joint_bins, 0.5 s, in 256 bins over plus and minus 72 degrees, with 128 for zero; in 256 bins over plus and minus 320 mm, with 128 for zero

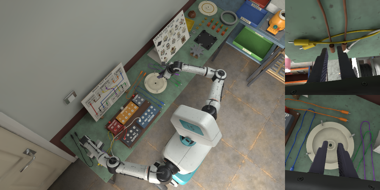R joints 65 75 -65 105 77 -68 16, 521 -378 170, 41 11 -91, 26 -97 0, 23. L joints 74 30 -108 34 110 -104 9, 425 364 27, -64 -7 -76, 11 -99 0, 23. Torso joints 387. Base. Camera 138 430 1825, 21 -33 -92, -77 -63 5

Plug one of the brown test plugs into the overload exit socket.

128 128 128 128 128 128 128 47 125 126 128 123 127 129 125 46 128 128 128 128
